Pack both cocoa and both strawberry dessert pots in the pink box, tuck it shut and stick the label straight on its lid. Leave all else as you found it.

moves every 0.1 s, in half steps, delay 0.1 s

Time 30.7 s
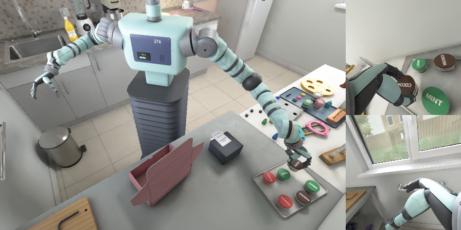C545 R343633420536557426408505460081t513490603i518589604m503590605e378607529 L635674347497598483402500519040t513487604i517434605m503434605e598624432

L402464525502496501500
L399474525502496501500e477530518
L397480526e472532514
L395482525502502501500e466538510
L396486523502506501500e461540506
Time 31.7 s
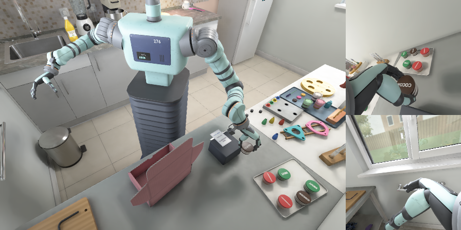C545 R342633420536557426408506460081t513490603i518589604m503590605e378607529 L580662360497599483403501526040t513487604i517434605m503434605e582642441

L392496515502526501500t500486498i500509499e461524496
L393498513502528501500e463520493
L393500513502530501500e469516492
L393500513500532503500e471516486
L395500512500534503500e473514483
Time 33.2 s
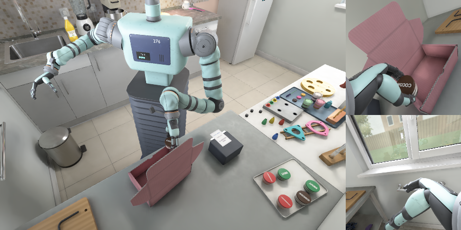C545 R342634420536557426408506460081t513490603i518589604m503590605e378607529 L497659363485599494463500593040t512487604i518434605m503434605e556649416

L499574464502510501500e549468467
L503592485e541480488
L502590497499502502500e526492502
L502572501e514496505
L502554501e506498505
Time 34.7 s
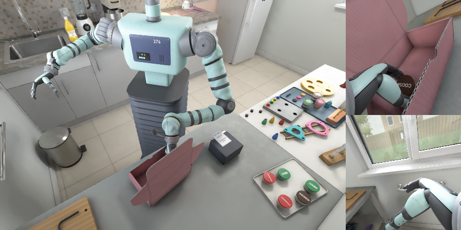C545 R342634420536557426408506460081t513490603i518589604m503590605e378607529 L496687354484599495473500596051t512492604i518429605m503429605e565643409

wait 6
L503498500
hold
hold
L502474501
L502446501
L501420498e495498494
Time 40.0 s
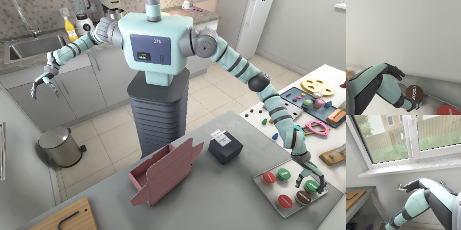C545 R342633420536557426408506460081t513490603i518589604m503590605e378607529 L635674320485582445403500526063t513499605i518423605m503423605e600616419

L498512493500504500500
L497526488500508500500
L496536485500506500500
L496542485t500497500i500502500m500503500
L495538486498502499500t500495500i500505500m500504500
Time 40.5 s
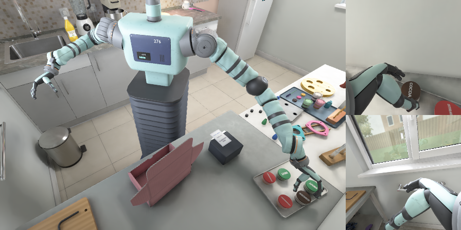C545 R342633420536557426408506460081t513490603i518589604m503590605e378607529 L634680318482582445405500530063t513499605i518423605m503423605e597618414

L494530491t500499500i499500500m501500500
L496516495t500495500i500503500m500502500
Lt500498500i500502500m500502500
L500498500t500496500m500502500
Lt500499500i500501500m500502500
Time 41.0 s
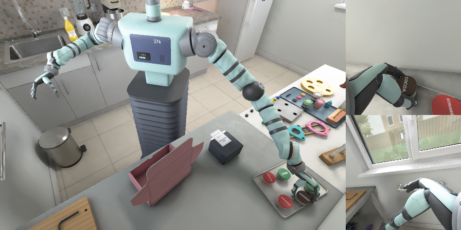C545 R342633420536557426408506460081t513490603i518589604m503590605e378607529 L634686316482582445405500531053t513493605i518427605m503427605e592621409

Lt500496500i500505500m500505500
Lt500496500m500505500
Lt500496500i500505500m500505500
Lt500496500i500505500m500505500
Lt500501500i500500499m500505500
Lt500498500i500501500m500501500
Lt500492499i500504499m500501499
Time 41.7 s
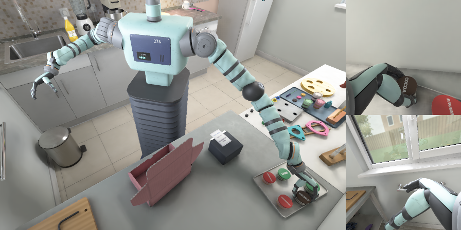C545 R342633420536557426408506460081t513490603i518589604m503590605e378607529 L634686316482582445405500531044t513490605i518433605m503434606e592621408

Lt500486498i500508499m500502499
Lt501486498i500508499m500504499
Lt501486498i500509499m500506499
Li500510499
hold
Lt501486498
hold
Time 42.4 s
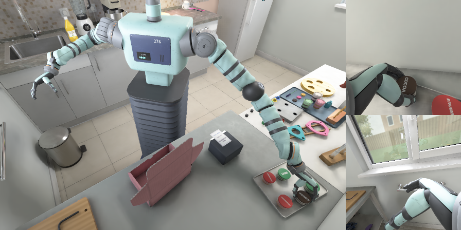C545 R342633420536557426408506460081t513490603i518589604m503590605e378607529 L634686316482582445405500531041t513488604i518434605m503434605e592621408

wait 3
L500496503
hold
hold
L500498500
hold
L497486500502500501500
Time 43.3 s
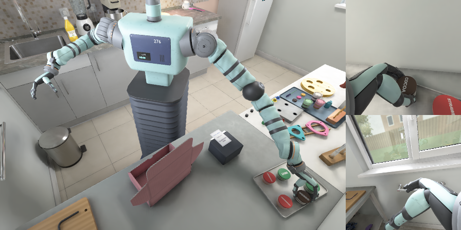C545 R342633420536557426408506460081t513490603i518589604m503590605e378607529 L634686316482582445405500531041t513488604i518434605m503434605e592621409

L495464504
L487448515500504500500
L469436529500508500500e550468567
L451436546500512500500
L437448558500516500500
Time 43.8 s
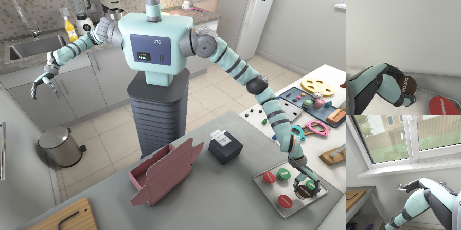C545 R342633420536557426408506460081t513490603i518589604m503590605e378607529 L630676319481582446406500533040t513488604i518434605m503434605e599617419

L430458565500518500500
L426468570502518501500
L423476568500518503500
L420482565500518503500t502486498i499509499
L418486561500516500500e503492560
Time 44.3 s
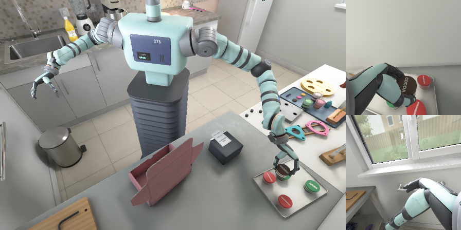C545 R342633420536557426408506460081t513490603i518589604m503590605e378607529 L611666337473582450412500547040t513488604i518434605m503434605e607610441

L414488556500512500500e498500550
L409488550500510503500e491512543
L405490545500510503500e487520535
L403494541502508501500e483530527
L401494537e476540519
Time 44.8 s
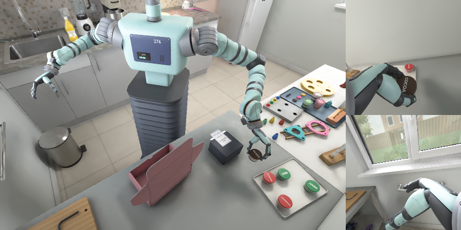C545 R342633420536557426408505460081t513490603i518589604m503590605e378607529 L587663352468582453418500557040t514488604i517434605m503435605e606612455

L399496533500504500500e472548511
L399496530e465554504
L399498525e457564498
L399498523500500503500e446568493
L397498519e434572489
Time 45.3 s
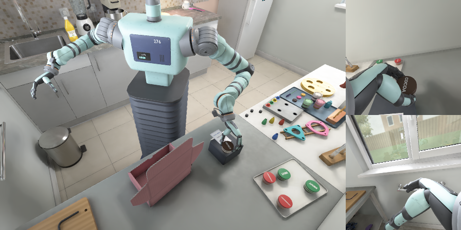C545 R342633420536557426408506460081t513490603i518589604m503590605e378607529 L559662362467582454419501559040t514488604i517434605m503435605e596626457

L397498516502498501500e422574485
L398500514e412572485
L397500511500498500500e403566483
L395496507500494500500e395558480
L396494503502492501500e388548477
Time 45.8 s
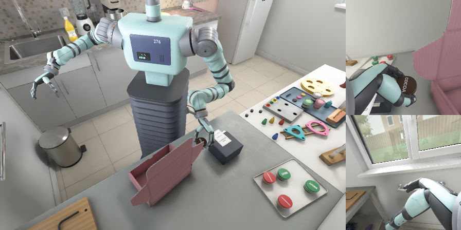C545 R342633420536557426408506460081t513490603i518589604m503590605e378607529 L530662367468582453418500557040t514488604i517434605m503435605e573647454

L399492493502490501500e381538472
L401490479502486501500e374528465
L415484457499482502500e374516452
L438476432499476502500e388504430
L461478414502470501500e414492404
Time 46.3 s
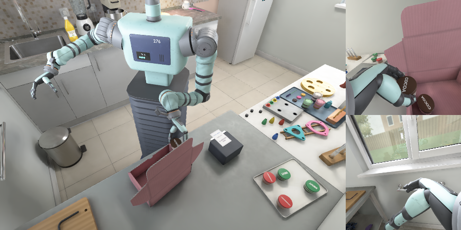C545 R342634420536557426408506460081t513490603i518589604m503590605e378607529 L500659360475582448410500543040t514488604i517434605m503435605e533656439

L479490403502468501500t500486498e444480394
L494520416499472502500e471480421
L501562448499484502500e499492464
L504588478500492500500e518502489
L505592496e528504499
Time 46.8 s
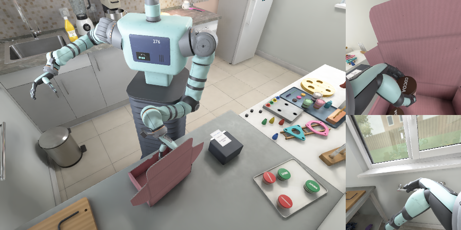C545 R342634420536557426408506460081t513490603i518589604m503590605e378607529 L496664341487582445402500522040t513488604i517434605m503435605e525653423

L506580502499500502500
L506562502
L504546501
L503532500
L503518500500500500500t500493500i500504500m500502500
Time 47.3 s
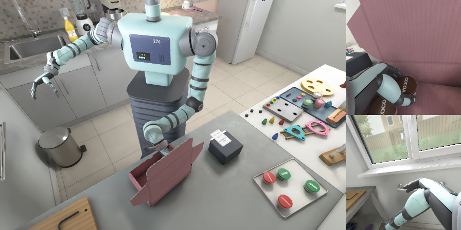C545 R342633420536557426408506460081t513490603i518589604m503590605e378607529 L496684340488582444402500521040t513488604i517434605m503435605e530653422

Lt500501500i500501500m500501500
Li500499500m500499500
Lt500501500i500498500m500498500
Lt500501500i500498500m500497500
Lt500502500i500497500m500497500
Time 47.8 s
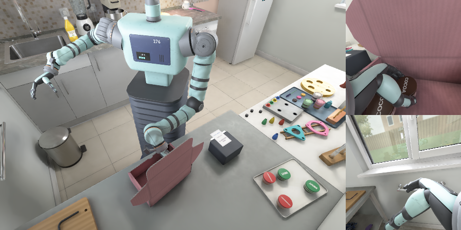C545 R342633420536557426408506460081t513490603i518589604m503590605e378607529 L496686340488582444402500521045t513490604i517433605m503433605e530653422

Lt500505500i500495500m500494500
hold
Lt500503500i500497500
Lt500501500
hold
hold
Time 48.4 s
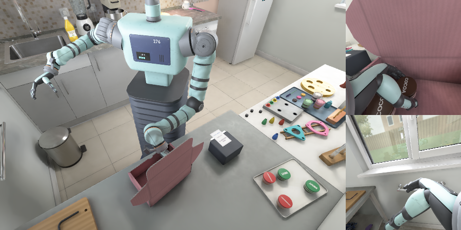C545 R342633420536557426408506460081t513490603i518589604m503590605e378607529 L496686340488582444402500521056t513495604i518427605m503427605e530653422

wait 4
L503476500
L503448500e496500499
L503424500e488498499
L503408502e482498501
L511410518500504500500
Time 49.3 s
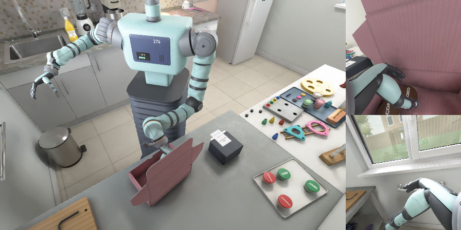C545 R342633420536557426408506460081t513490603i518589604m503590605e378607529 L496673340488582444402500521056t513495604i518427605m503427605e529653422

L522424538500508500500t500502500i500497500m500497500
L533460564498512499500t500504500i500496500m500496500
L543498584498518499500e571516572
L551518589500520500500t500502500i500498500e599508575
L558528587501520498500
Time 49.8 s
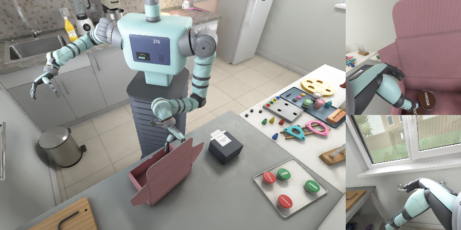C545 R342634420536557426408506460081t513490603i518589604m503590605e378607529 L504662356481582446405500533063t513499604i518423605m503423605e535656434

L572528568501524498500e616482578
L588524545502526501500e623466576
L598514515502528501500
L603506489500528500500
L601500467500524500500e634416487
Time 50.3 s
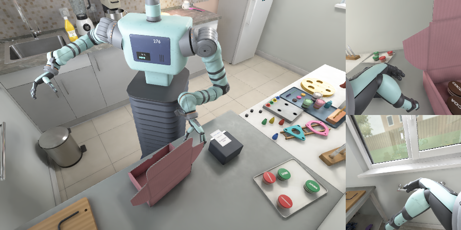C545 R342633421536557426408506460081t513490603i518589604m503590605e378607529 L529668368467582453418500557064t512499604i518422605m503423605e578644453

L599494453501522498500e617406472
L597492449501520498500e599400471
L593492447500516500500e585398473
L594492450500514500500
L593492454500512500500
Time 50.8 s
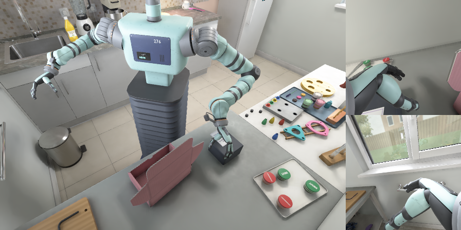C545 R342633420536557426408506460081t513490603i518589604m503590605e378607529 L556667355459582460430500571064t512499604i518422605m503423605e604617445

L595492458500510500500e537418483
L598494461500506500500e529426484
L599496466e519438487
L600498472498498499500e513452489
L601502477498494499500e507468490
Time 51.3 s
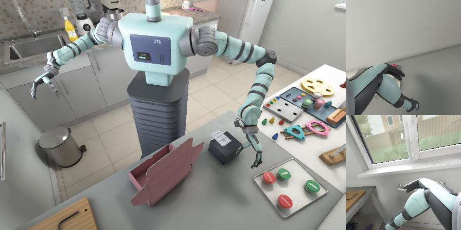C545 R342633420536557426408506460081t513490603i518589604m503590605e378607529 L581666346457582462433499575064t512499604i518422605m503423605e611600441

L600504482500490500500e504478491
L597510482500488500500e501490486
L589520481498488499500e498500479
L563530482501490498500e494518481
L535534486501494498500e492532484
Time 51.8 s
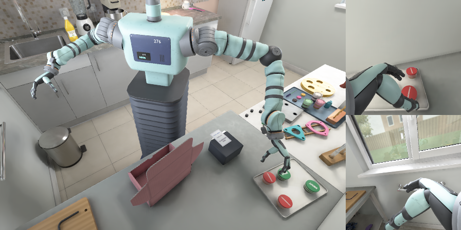C545 R342633420536557426408506460081t513490603i518589604m503590605e378607529 L607670341460582458427500568064t512499604i518422605m503423605e612594437

L513520492
hold
L497500500
hold
L498500499
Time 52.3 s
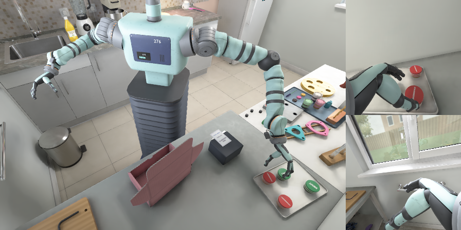C545 R342633420536557426408506460081t513490603i518589604m503590605e378607529 L610674340461582458426500567064t512499604i518422605m503423605e611598435

L496512495500498500500
L493526492
L490536490
L489540487t500497500i500502500m500503500
L488538489t500495500i500504500m500505500
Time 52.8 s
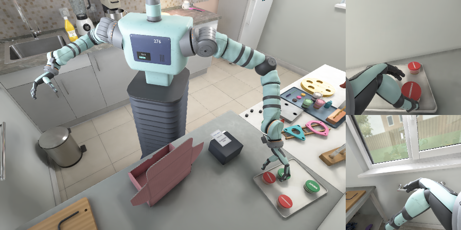C545 R342633420536557426408506460081t513490603i518589604m503590605e378607529 L609681338462582457425500567064t512499604i518422605m503423605e609604434

L490532493i500504500
L495516496t500495500m500501500
Lt500499500m500501500
L500498500i500501500
Lt500498500i500502500m500503500
Lt500495500i500505500m500505500
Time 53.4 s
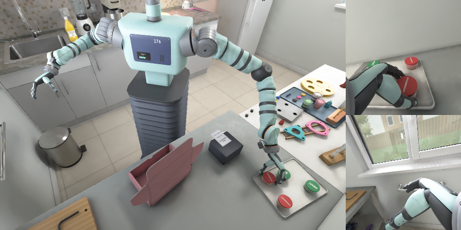C545 R342633420536557426408506460081t513490603i518589604m503590605e378607529 L607687337462582457425500567053t513493604i518427605m503428605e606611432

Lm500505500
Lt500495500i500505500m500505500
Lt500496500i500505500m500505500
Lt500500499i500501500m500501500
Lt500494500i500502500m500501500
Lt501488499i500505499m500502499
